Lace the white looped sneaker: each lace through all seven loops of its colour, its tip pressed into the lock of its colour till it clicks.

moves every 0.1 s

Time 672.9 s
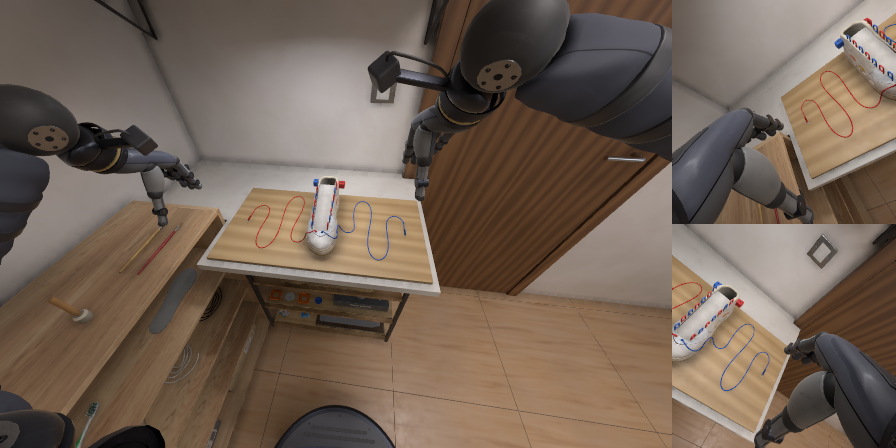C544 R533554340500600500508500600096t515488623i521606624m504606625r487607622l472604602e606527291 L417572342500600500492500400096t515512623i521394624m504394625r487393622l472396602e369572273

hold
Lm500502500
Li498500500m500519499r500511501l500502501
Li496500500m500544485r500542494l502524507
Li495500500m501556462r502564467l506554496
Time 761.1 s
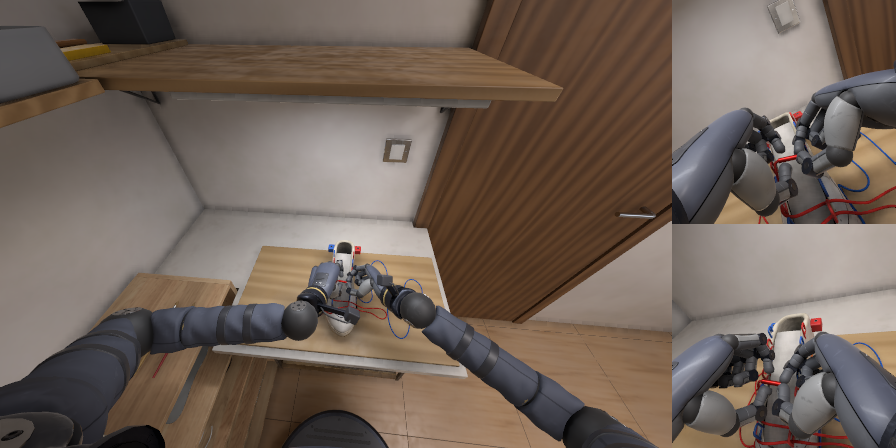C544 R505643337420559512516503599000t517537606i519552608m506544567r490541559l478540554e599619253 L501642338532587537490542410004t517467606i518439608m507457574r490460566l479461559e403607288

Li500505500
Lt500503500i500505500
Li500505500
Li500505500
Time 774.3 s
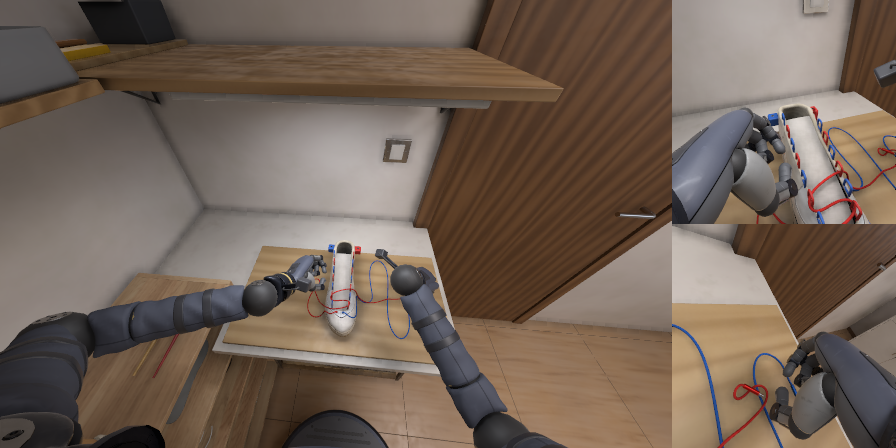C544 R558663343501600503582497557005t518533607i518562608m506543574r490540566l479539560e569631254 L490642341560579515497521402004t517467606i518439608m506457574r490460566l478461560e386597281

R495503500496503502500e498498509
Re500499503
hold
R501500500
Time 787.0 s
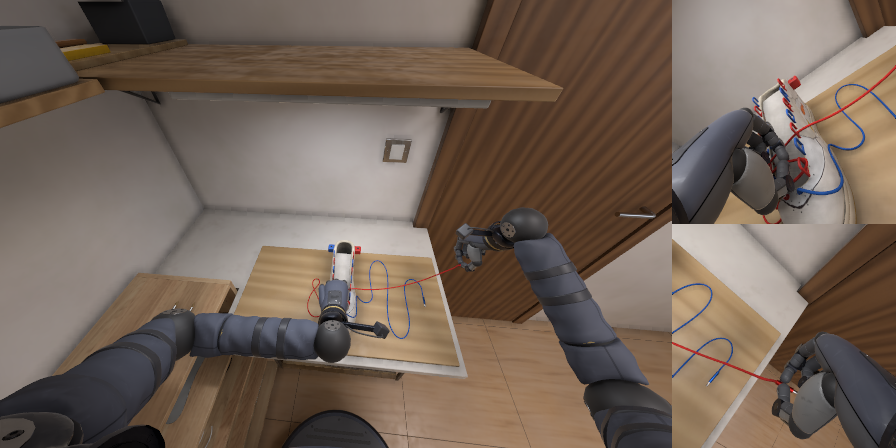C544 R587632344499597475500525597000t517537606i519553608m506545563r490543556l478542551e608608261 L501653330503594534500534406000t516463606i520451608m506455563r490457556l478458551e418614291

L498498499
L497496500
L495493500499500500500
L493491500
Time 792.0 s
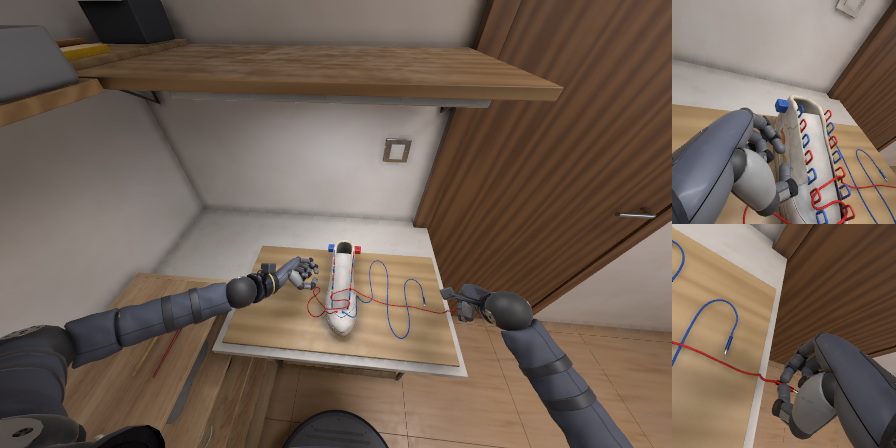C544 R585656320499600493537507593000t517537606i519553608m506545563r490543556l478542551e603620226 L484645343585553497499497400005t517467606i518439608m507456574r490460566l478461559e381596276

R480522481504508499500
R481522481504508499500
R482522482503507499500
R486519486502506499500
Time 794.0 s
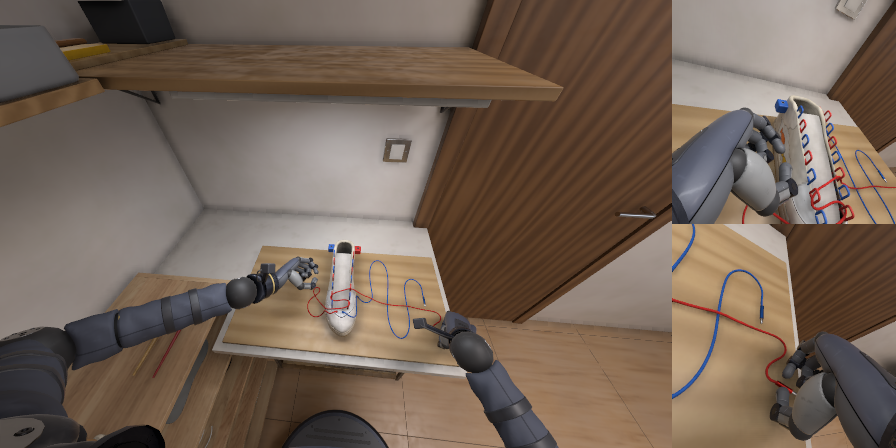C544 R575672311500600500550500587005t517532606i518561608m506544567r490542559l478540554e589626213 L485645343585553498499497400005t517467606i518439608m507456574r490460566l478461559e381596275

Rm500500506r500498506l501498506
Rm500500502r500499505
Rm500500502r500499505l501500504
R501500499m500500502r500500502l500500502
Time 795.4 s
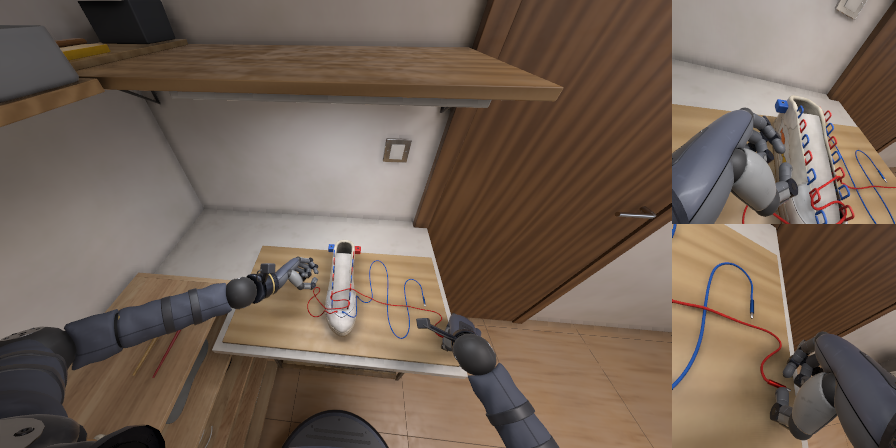C544 R578672310500600500555500584005t517532607i518561608m506544574r490540566l478539559e588626211 L485645343585553498499497400005t517467606i518439608m507456574r490460566l478461559e381596275

hold
R499501499
hold
hold
R500501500t500504499i500496500
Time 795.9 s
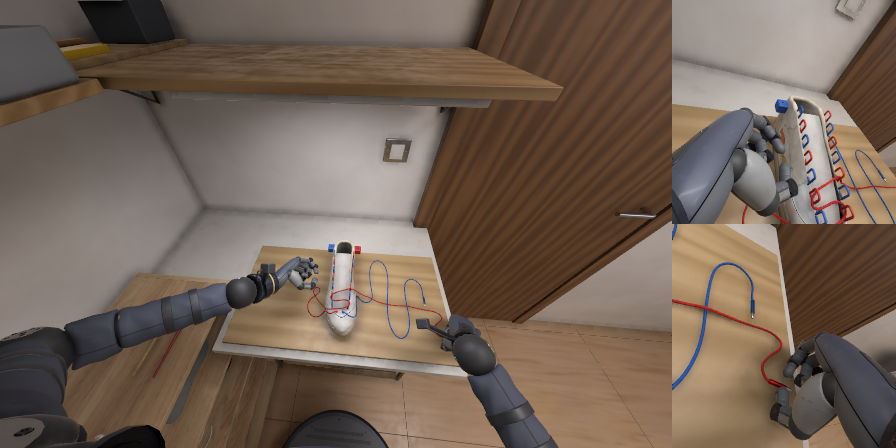C544 R577672310500600500555500584005t517533607i518562608m506544574r490540566l478539559e588626211 L485645343585553498499497400005t517467606i518439608m507456574r490460566l478461559e381596275

Rt500505500i500495500
hold
R500500499i500495500
Ri500495500
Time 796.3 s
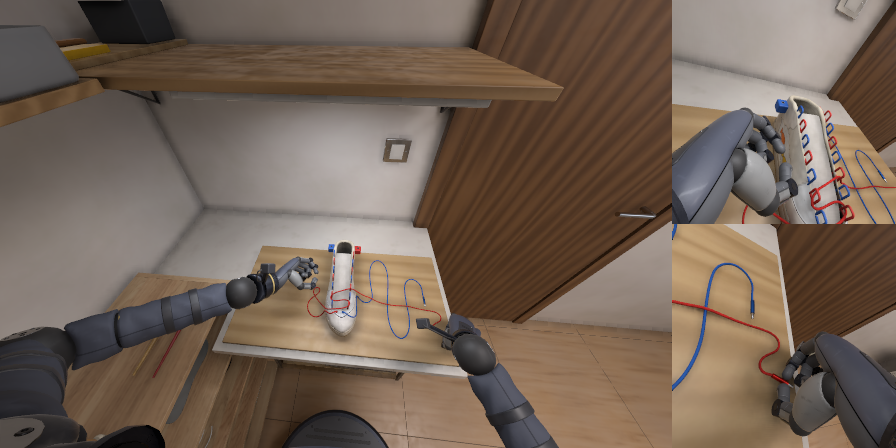C544 R577672310500600500555500584000t517537607i518558608m506544574r490540566l478539559e588626211 L485645343585553498499497400005t517467606i518439608m507456574r490460566l478461559e381596275

Ri500495500 L500500500
Rt500502500i500495500
Rt500504500i500500499
Rt500501499i500498499
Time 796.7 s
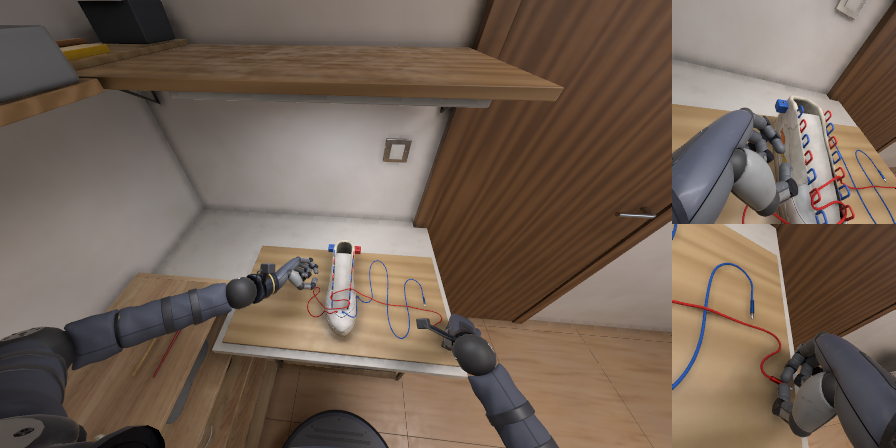C544 R578672309500600500555500584000t517538607i519554609m506544574r490540566l478539559e588626211 L485645343585553498499497400005t517467606i518439608m507456574r490460566l478461559e381596275

Rt501502497i501496497m500500498r500500499l501500499
Rt501504497i501493497m500500497r500500497l501500497
Rt501504497i501494497
Rm500500497r500500497
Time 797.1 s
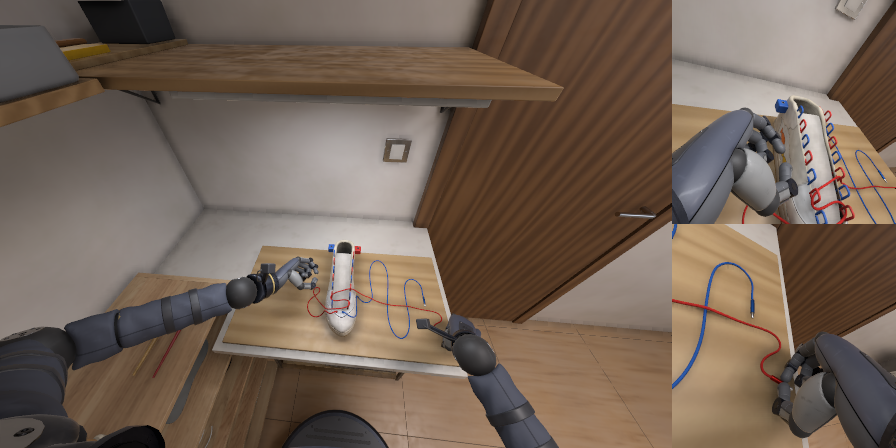C544 R578672309500600500555500584000t518538606i519554608m507544572r490540563l479539557e588626211 L485645343585553498499497400005t517467606i518439608m507456574r490460566l478461559e381596275

Rm500500497r500500497l501501497
Rm500500497
Rm500500497r500500497
R500499500m500500497r500501497l500500498
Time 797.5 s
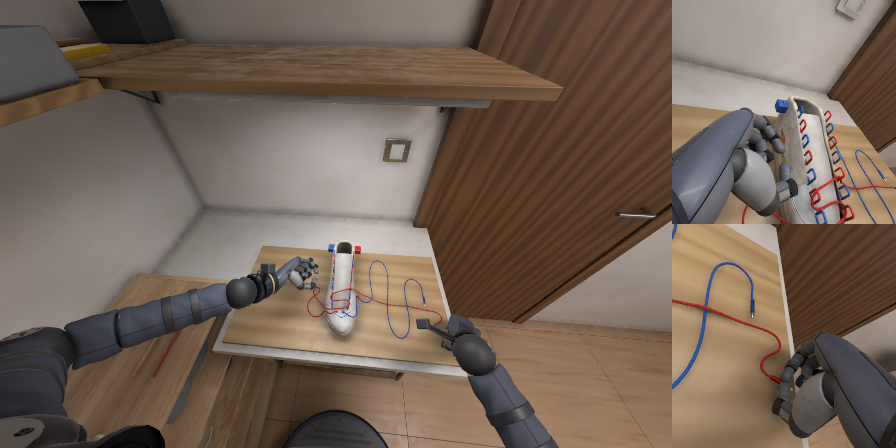C544 R578672309500600500555500584000t518538606i519554608m507544569r490540560l479540554e588626211 L485645343585553498499497400005t517467606i518439608m507456574r490460566l478461559e381596275

R500497500 L501500500
R500494500m500500497r500501498l500500498
R499492501
R497487505501498499500m500500497r499501498l500501499
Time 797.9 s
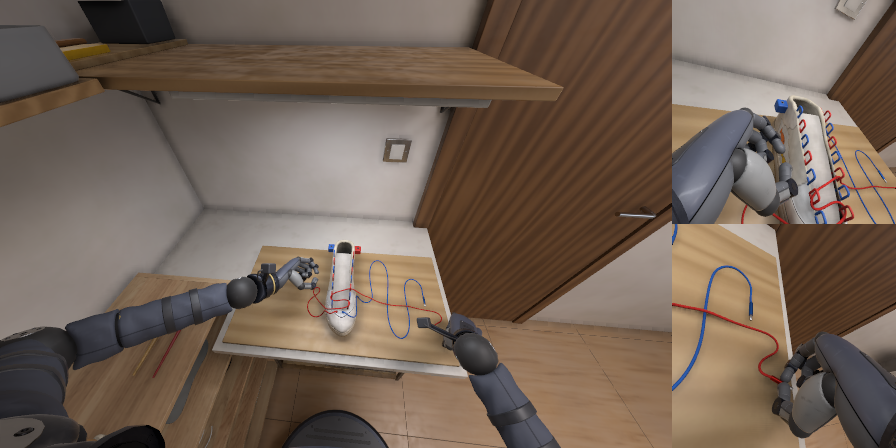C544 R577670309500600500555500584000t518538606i519554608m507544565r490541558l479540552e588626211 L485645343585553498499497400005t517467606i518439608m507456574r490460566l478461559e381596275

R494481510501495498500
R490473518500491497500
R486466524500487496500m500501499r500502499l500501499
R482462528501485495500 L500500500
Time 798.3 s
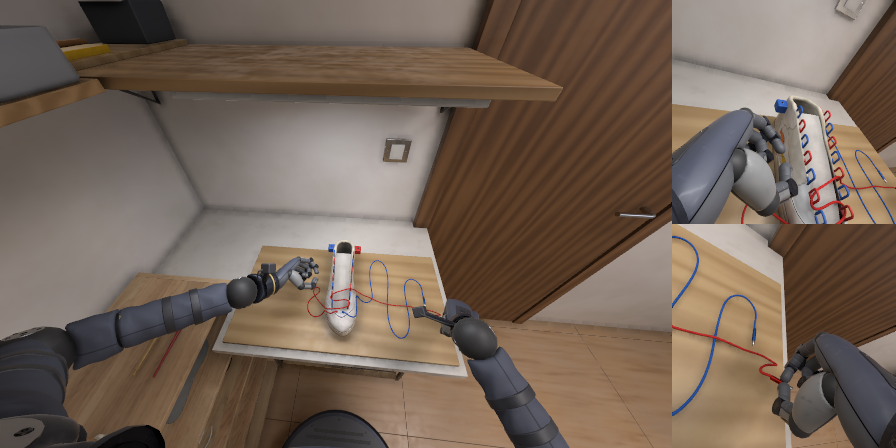C544 R573659317504600501544497590000t518538606i519554608m507544563r490542556l478541551e590626220 L485645343585553498499497400005t517467606i518439608m507456574r490460566l478461559e381596275

R479463529502484494500
R473469525505485494500
R467476520509487495500e496502522
R460482516512489495500e490504513
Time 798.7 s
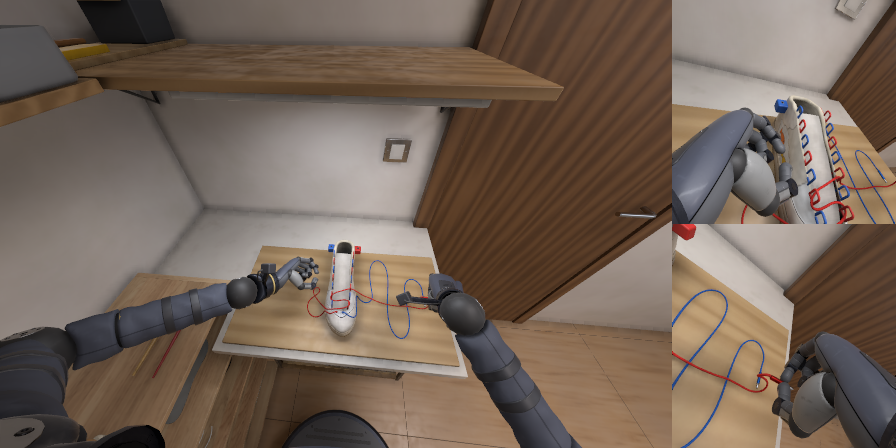C544 R562646327512599510523487597000t518538606i519554608m507545563r490543556l478542551e590627233 L485645343585553498499497400005t517467606i518439608m507456574r490460566l478461559e381596275

R456487514514489495500
R455490512515489496500
R455490512516489496500
R456490512516490496500
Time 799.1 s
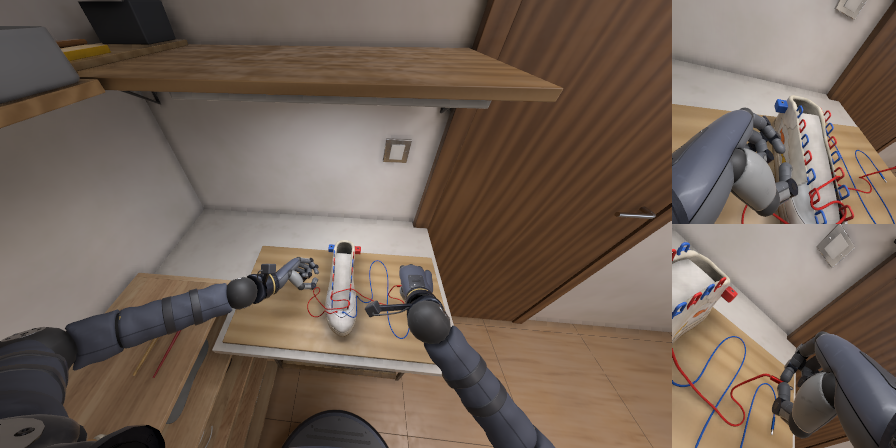C544 R544641334516593533506466594000t518538606i519554608m507545563r490543556l478542551e583630235 L485645343585553498499497400005t517467606i518439608m507456574r490460566l478461559e381596275

R456492511515490496500
R458497509513491496500e485505504
R461501506512493497500e485504503
R465505504510494497500
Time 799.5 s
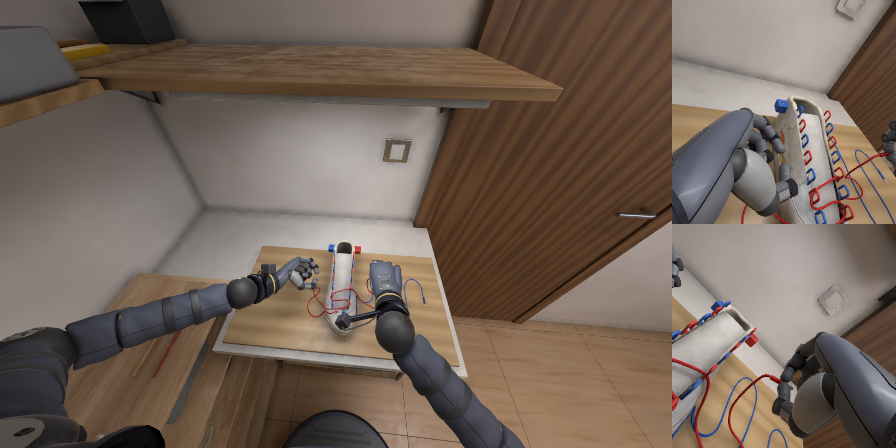C544 R526638339516583553492448585000t518538606i519554608m507545563r490543556l478542551e575633237 L485645343585553498499497400005t517467606i518439608m507456574r490460566l478461559e381596275

R467507503509495498500
R468507502507497499500
R470505502505498499500
R471504503
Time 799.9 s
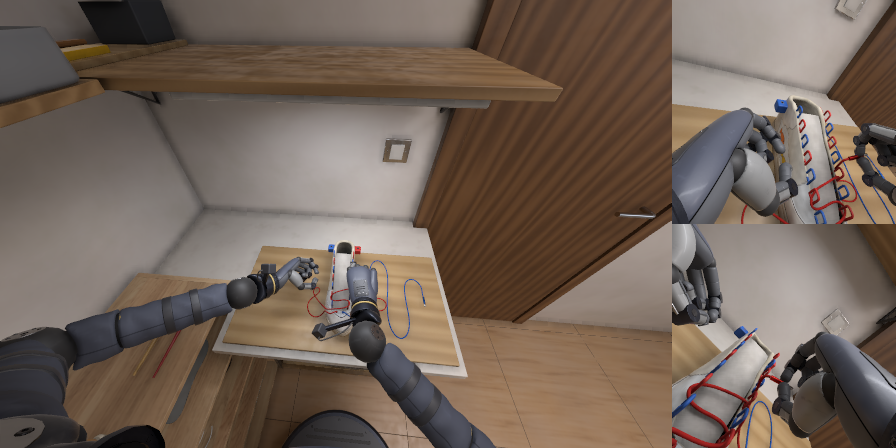C544 R512641340515577562486440578000t518538606i519554608m507545563r490543556l478542551e567634237 L485645343585553498499497400005t517467606i518439608m507456574r490460566l478461559e381596275

R473503505t500504499i501494496e479502510
R473502505e479501511
R474502505
R474502503
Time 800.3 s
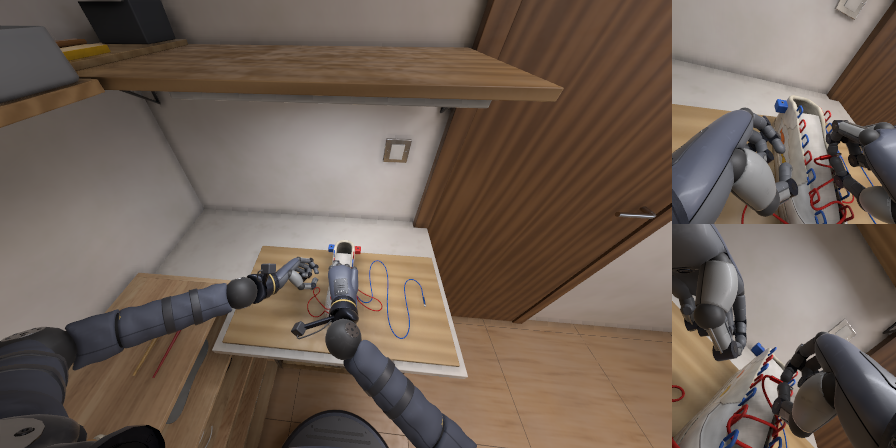C544 R500642342515577562485439578000t518538606i519554608m507545563r490543556l478542551e557635241 L485645343585553498499497400005t517467606i518439608m507456574r490460566l478461559e381596275

R476502503
R482501503
R488501502
R494500501
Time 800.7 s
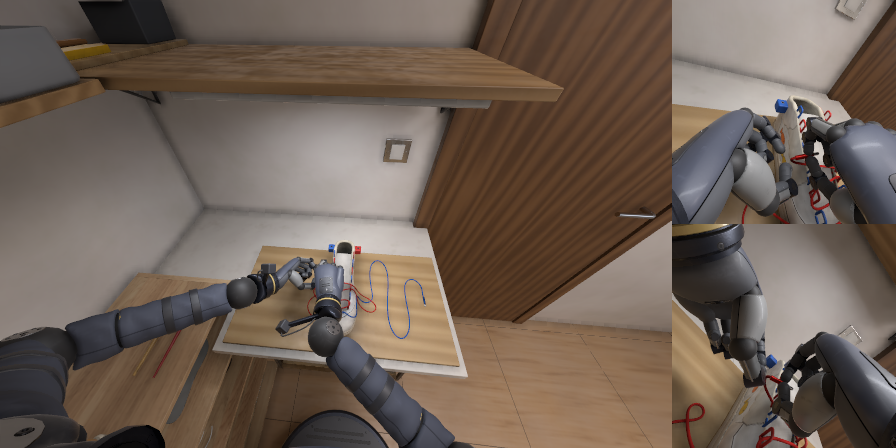C544 R492643344515577562485439578000t518538606i519554608m507545563r490543556l478542551e550634243 L485645343585553498499497400005t517467606i518439608m507456574r490460566l478461559e382596275

R499500500
hold
hold
hold
hold
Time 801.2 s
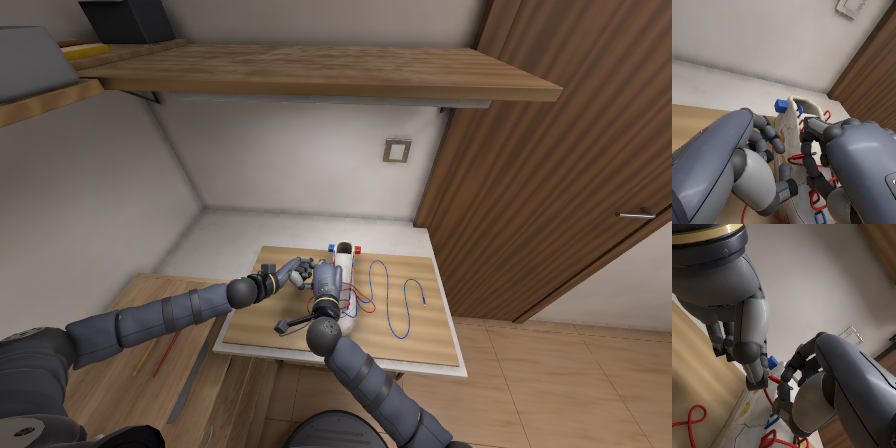C544 R492643344515577562485439578000t518538606i519554608m507545563r490543556l478542551e550634243 L485645343585553498499497400005t517467606i518439608m507456574r490460566l478461559e381596275

L502500500
L504499500
L507499500500499500500
L508498500
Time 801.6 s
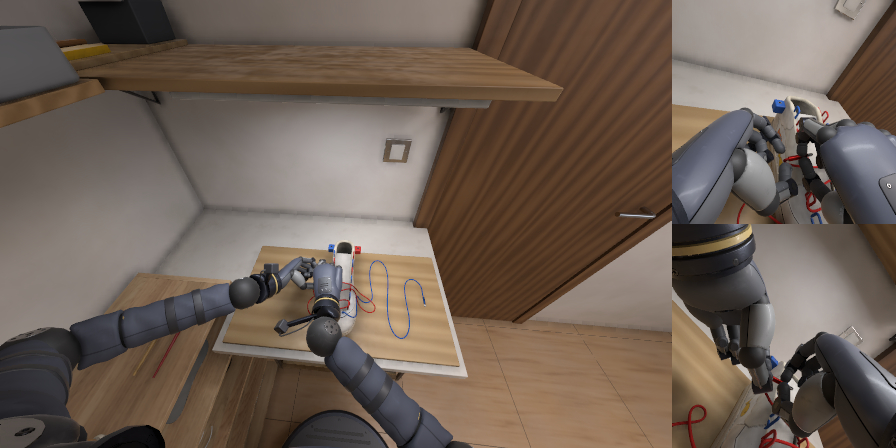C544 R492643344515577562485439578000t518538606i519554608m507545563r490543556l478542551e550634243 L487645343585553498500497400005t517467606i518439608m507456574r490460566l478461559e382597275

L508499500500499500500
L506499500
L503500500500499500500
hold
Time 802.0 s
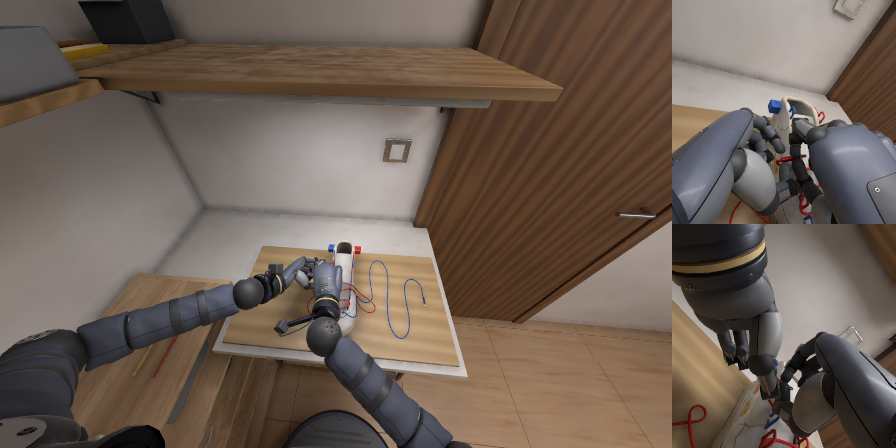C544 R492643344515577562485439578000t518538606i519554608m507545563r490543556l478542551e550634243 L489645343585553499501497400005t517467606i518439608m507456574r490460566l478461559e384599275

hold
L499500500
L498500500
L498501500
L498501500
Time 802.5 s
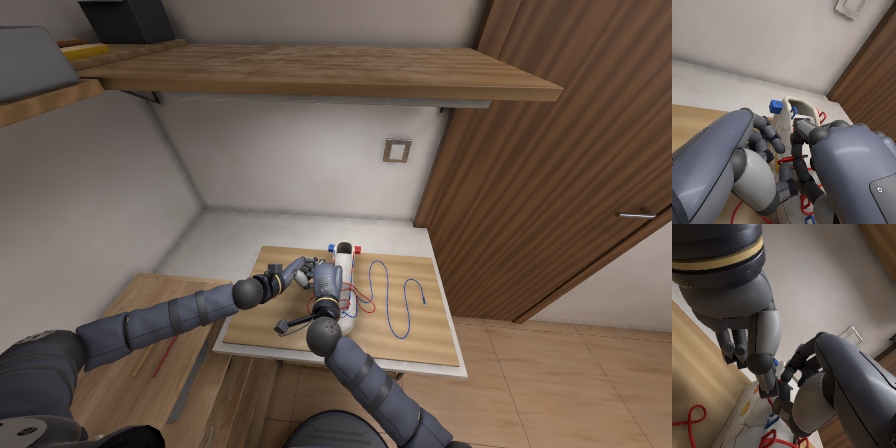C544 R492643344515577562485439578000t518538606i519554608m507545563r490543556l478542551e550634243 L488645343585553499501497400005t517467606i518439608m507456574r490460566l478461559e384599275

hold
hold
hold
Lt500495500i500505500
L500500500
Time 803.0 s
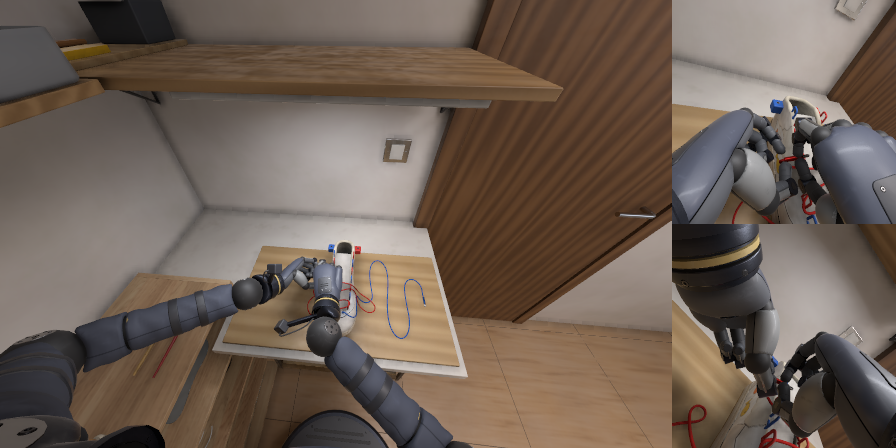C544 R492643344515577562485439578000t518538606i519554608m507545563r490543556l478542551e550634243 L488645343585553499501497400002t517465606i518441608m507456574r490460566l478461559e383599275

hold
Li501505500
Lt500504500i501505500
Li501505500
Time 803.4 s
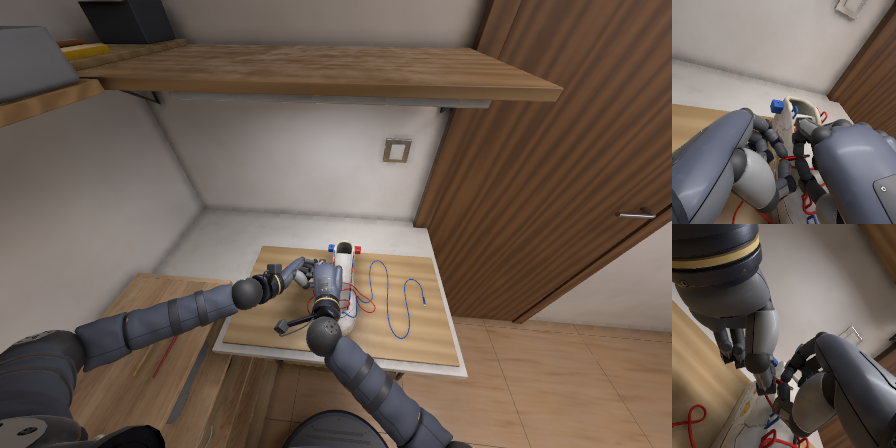C544 R492643344515577562485439578000t518538606i519553608m507545563r490543556l478542551e550634243 L488645343585553499501497400000t517465606i519446608m507456574r490460566l478461559e383599275

Lt500500499i500501499
Lt500497499i500501499m500500498r500500498l501500498
Lm500500497r500500497
Ll501500497
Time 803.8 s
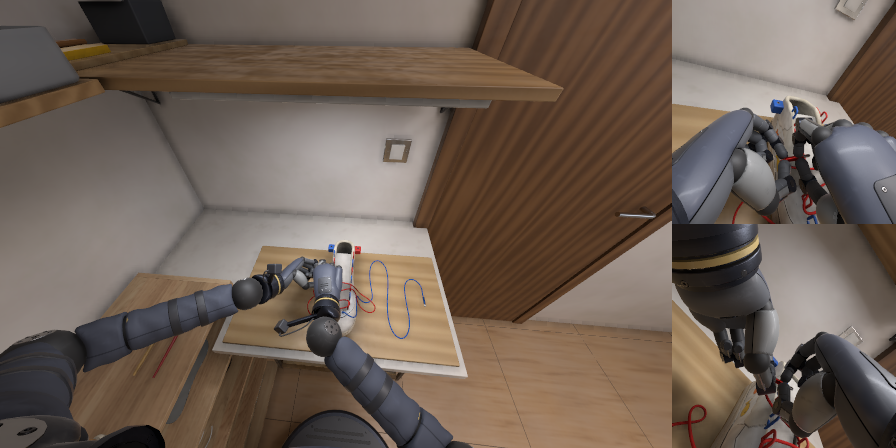C544 R492643344515577562485439578000t517538606i519553608m507545563r490543556l478542551e550634243 L488645343585553499501497400000t517464606i519447608m507456572r490460564l479461558e383599275

Lt500498499m500500497r500500497
Li500502499m500500497r500499498l500500498
Lr500499498l500499498
Rt500502499i501497498
Rt501500500i500499500
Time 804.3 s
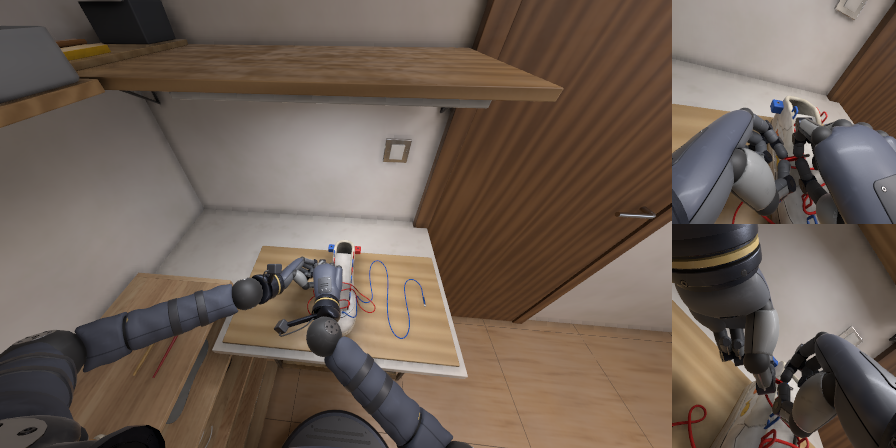C544 R492643344515577562485439578000t517538606i519553608m507545563r490543556l478542551e550634243 L488645343585553499501497400000t517464605i519447608m507456569r490459561l479460555e383599275

Rt500498500i500502500
Rt500497500i499503500
Rt500496501i500505500
Rt500496500i499506500m500499503r500499502l500499501
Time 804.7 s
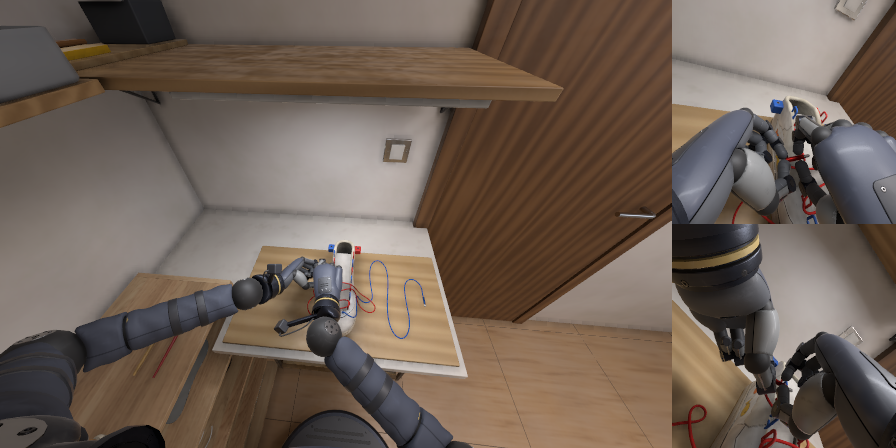C544 R492643344515577562485439578001t517535607i519557608m507545563r490543556l478542551e550634243 L488645343585553499501497400000t517463605i519447607m507456569r490459561l479460555e383599275

Rm500499507r500496504l501498505
Rm500498507r500499505l500499504
Rm500499507r500499503l501498504
Ri500501500m499500505r500501504l500499504
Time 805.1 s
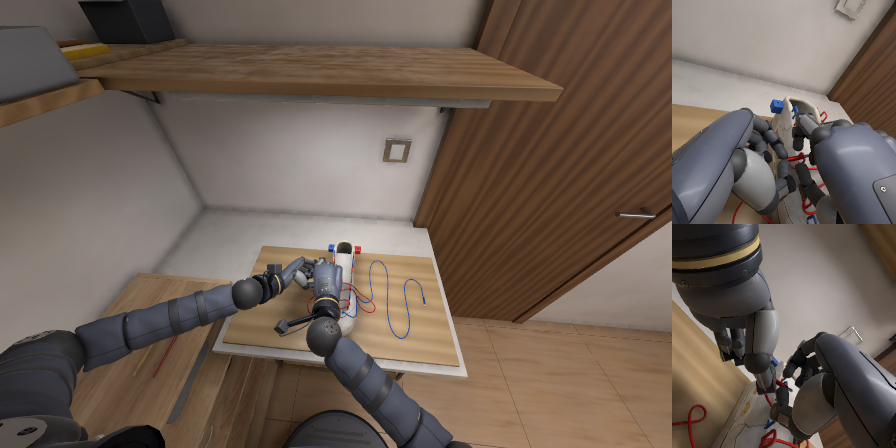C544 R492643344515577562485439578004t517533606i518561608m507543571r490541561l478539555e550634243 L488645343585553499501497400000t517463605i519447607m507456569r490459561l479460555e383599275

Rm500500502l501499504
R502499500m500501502r500501503l500501503
R505497499r500500502l501500502 L500501500
R509494499l500500501 L500502500
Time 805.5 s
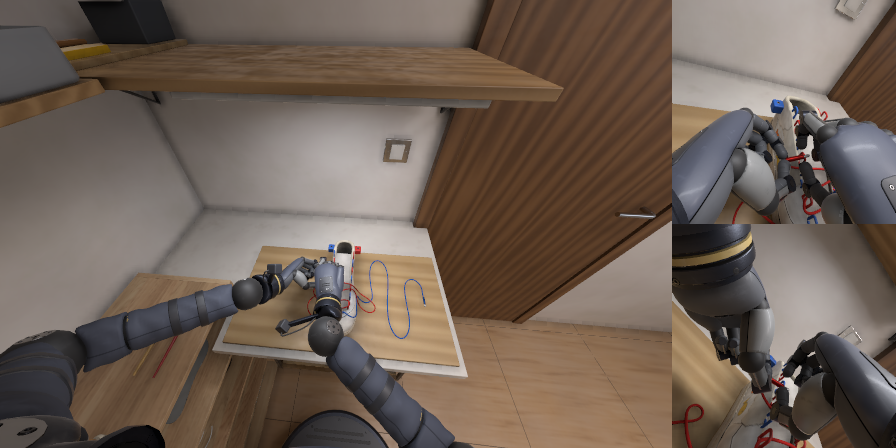C544 R493642343515577562485439578005t517533606i518562608m507544573r490542564l479539559e550635243 L488645343585553499501497400000t517463605i519447607m507456569r490459561l479460555e384599275

R510494500498500503500r500499501 L501506500500501499500
R510496501496499507500r500499501 L502510500501502498500t500498500m500500499
R509499502494498511500e511500502 L502513500501502497500
R508501503491498514500e519498510 L502513500500502497500r500500499
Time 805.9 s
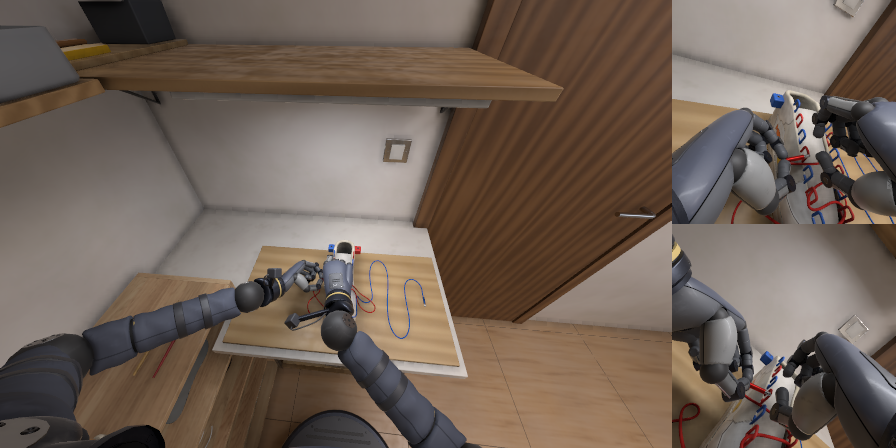C544 R496641344504582557491444582005t517532606i518562608m507544574r490540565l478539559e554635242 L489649343587550498499498400000t517463606i519447607m507456568r490459561l479460555e385601275

R508502504490498516500r500500501e522497514 L502510502t501497499
R508503505490498517500e522497512 L503506505500501499500i501502499
R508504504491498516500e524496513 L504503506
R507504503492498513500e522495511 L503500505
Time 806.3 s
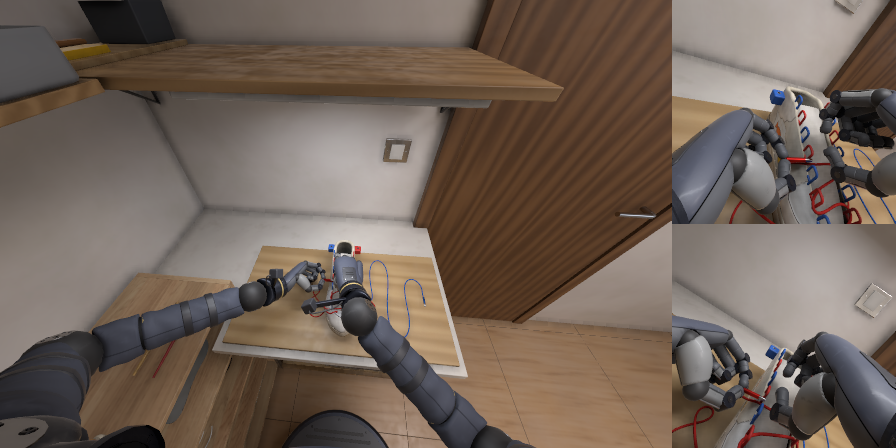C544 R499642345483588545500455589005t517532606i518562608m507544574r490540566l478539559e564633248 L490652345587549496497497400000t517463606i520447608m507456568r490459560l479460555e387603276

R505508502494499510500e514497505 L502499504
R502510501497499505500
R500512500 Li500503498
R499510500
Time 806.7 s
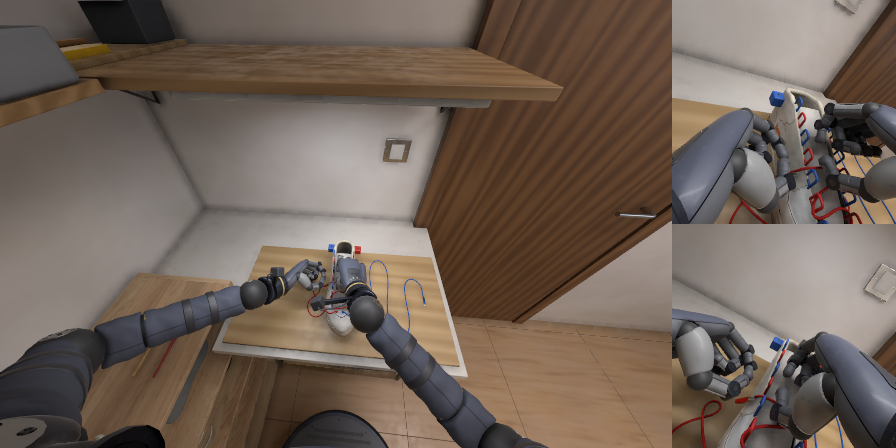C544 R499647345477588541502459591005t517532606i518562608m507544574r490540566l478539559e568632249 L490652345587549496497497400000t518461605i520449607m507456568r490459560l479460555e387602277

R499506500
Li500502499
Lt500498499m500500499l500500499
Lr499499499
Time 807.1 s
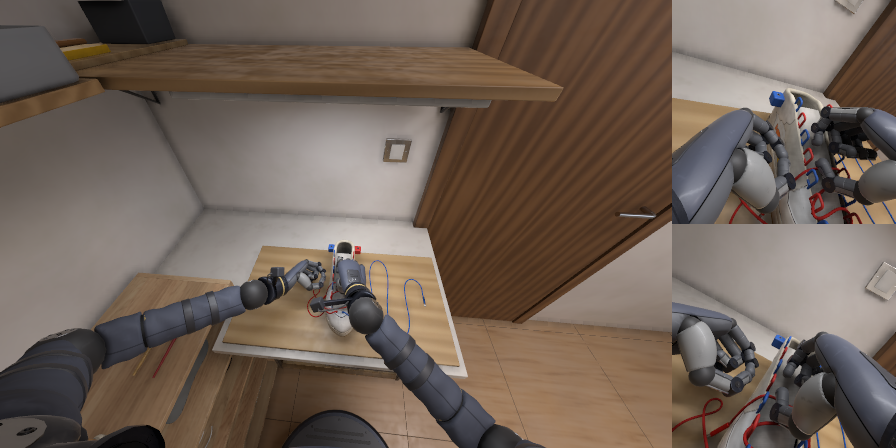C544 R499648345477588541502458591005t517532606i518562608m507544574r490540566l478539559e567633248 L490652345587549497497497400000t518461605i519449607m507456567r490459560l479460554e387602277

hold
Lt500499500i500501500
hold
Lm500500501r500500501l501500501
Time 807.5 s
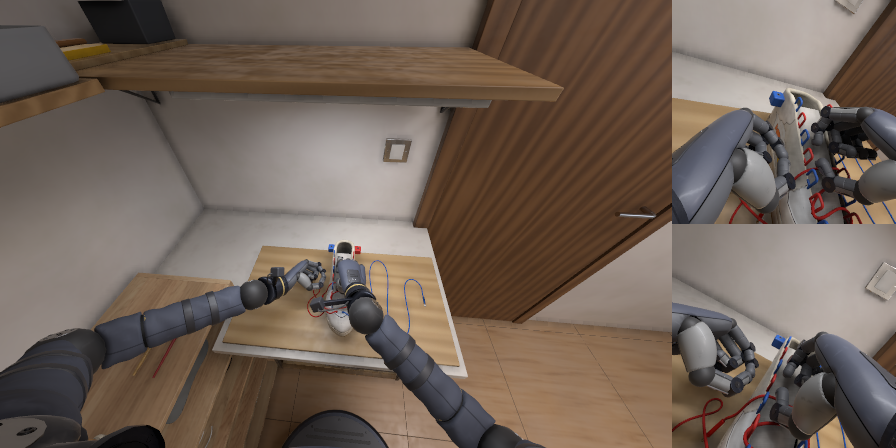C544 R499648345477588541502458591005t517532606i518562608m507544574r490540566l478539559e567633248 L490652345587549497497497400000t518461605i519449607m507456567r490458559l478460554e388603277

hold
hold
Li500502499
hold
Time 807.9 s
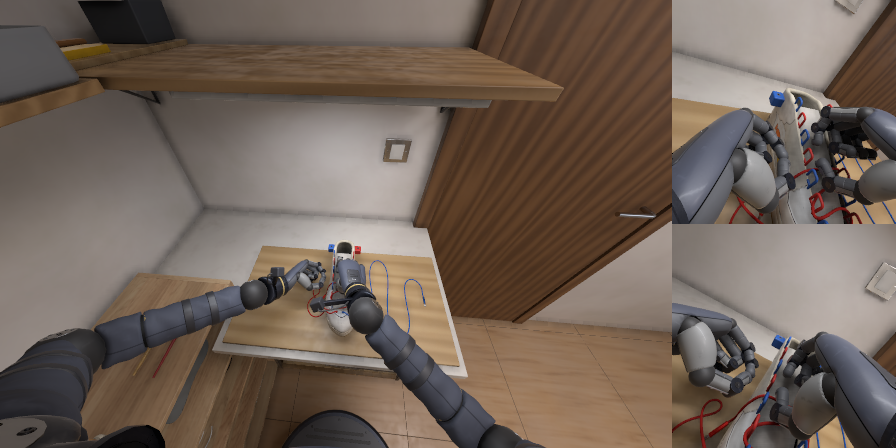C544 R499648345477588541502458591005t517532606i518562608m507544574r490540566l478539559e567633248 L490652345587549497497497400000t518461606i519449607m507456568r490458560l479460555e387603277

hold
hold
hold
hold
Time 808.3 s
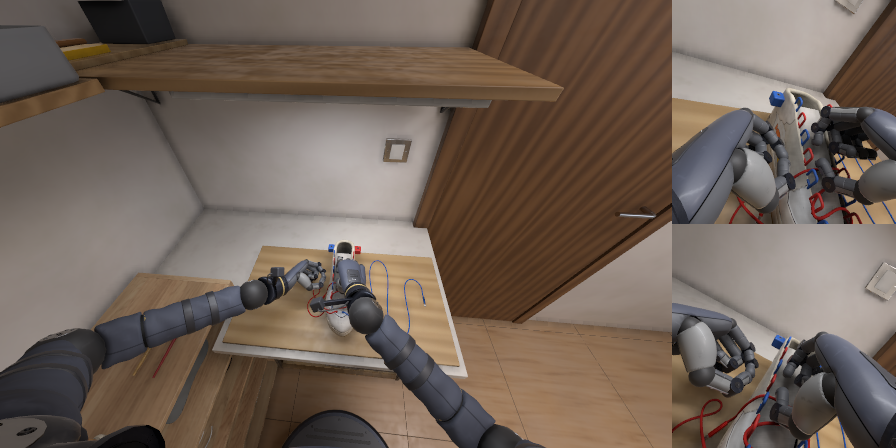C544 R499648345477588541502458591005t517532606i518562608m507544574r490540566l478539559e567633248 L490652345587549497497497400000t518461606i519449607m507456568r490458560l479460555e387603277

hold
hold
hold
hold
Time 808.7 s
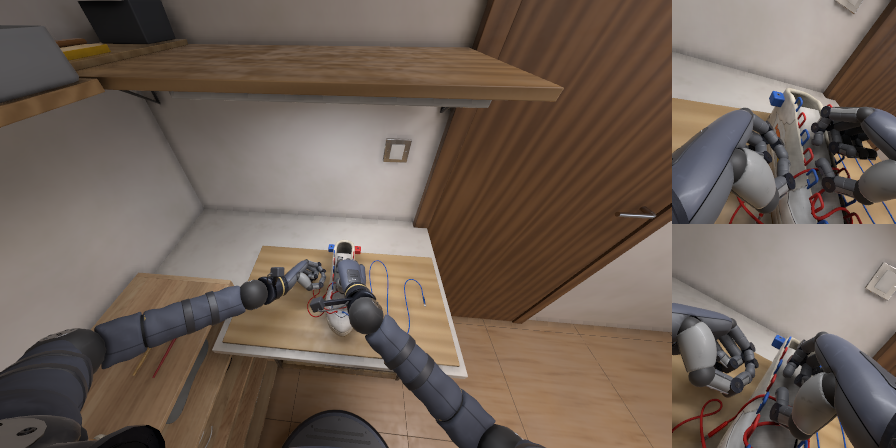C544 R499648345477588541502458591005t517532606i518562608m507544574r490540566l478539559e567633248 L490652345587549497497497400000t518461606i519449607m507456568r490458560l479460555e387602277

hold
hold
hold
hold
L498502499t500499500i500500499m500500501r500501501
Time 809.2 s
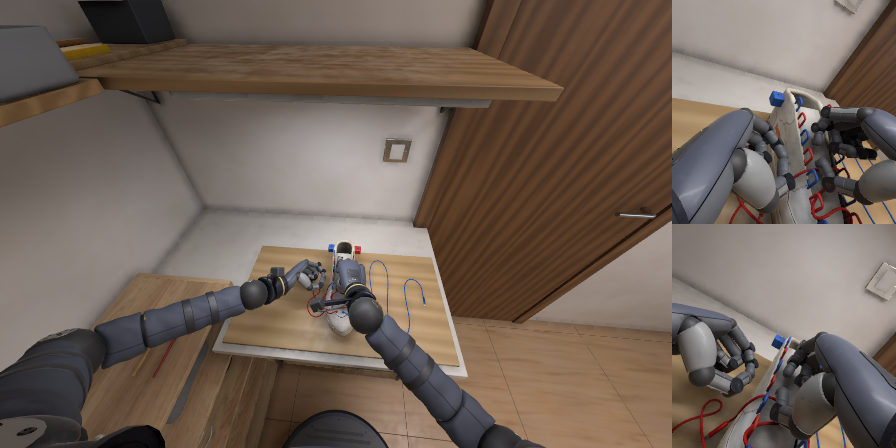C544 R499648345477588541502458591005t517532606i518562608m507544574r490540566l478539559e567633248 L490652345587549497497497400000t518461606i519449607m507456568r490458560l479460555e387602277

L496504498500501500500t500502500i499495500m500501503r500501503l500500502
L494506497501502499500t500505501i499491500m500501504r500501505l500500503
L493508495501503499500t500506502i499491501m499501504r500501505
L494510494501503499500t500505501r500500502
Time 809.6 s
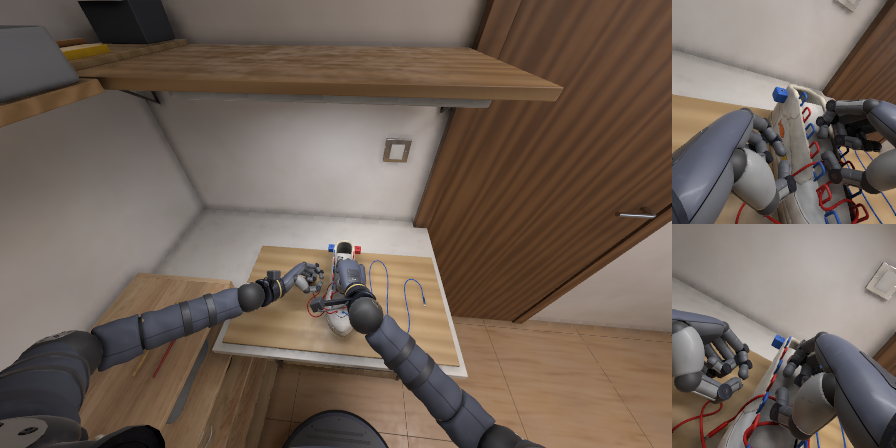C544 R499648345477588541502458591005t517532606i518562608m507544574r490540566l478539559e567633248 L488654344588548495495498400001t517465606i518441607m507457571r490460565l479460557e387602276

L497510495501503499500m500500502r500500501l500501501
L499508496501502499500m500499502
L500505497501502499500
L500502498l500500501
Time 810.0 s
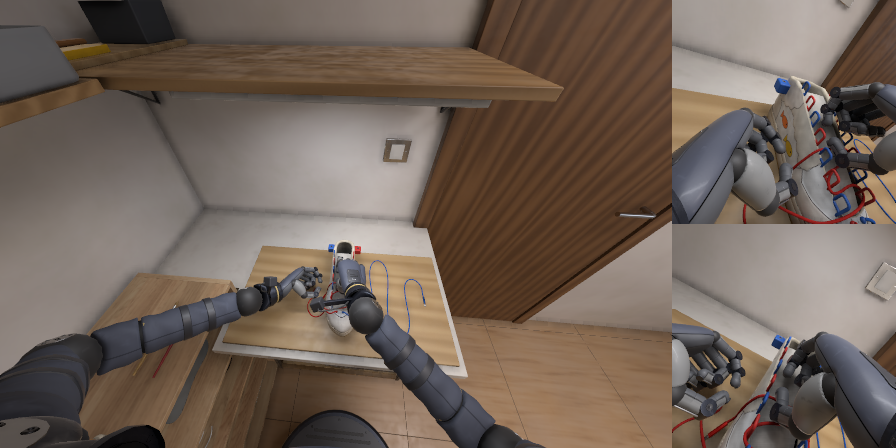C544 R499648345477588541502458591005t517532606i518562608m507544574r490540566l478539559e567633248 L487657342588547492491500400005t517467607i518439608m506457574r490460566l478460558e387603275

L500501499500500500500
L500500500l501500501
hold
hold
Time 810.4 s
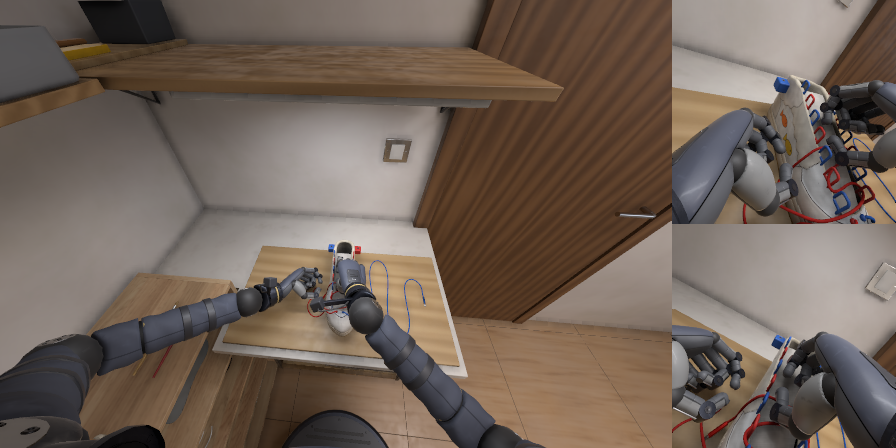C544 R499648345477588541502458591005t517532606i518562608m507544574r490540566l478539559e567633248 L487658342588547492491500400005t517468607i518439608m506457574r490460566l479460559e387603275

L502501500500500499500
L504502500500500497500
L506504499500500495500
L508504499499500494500
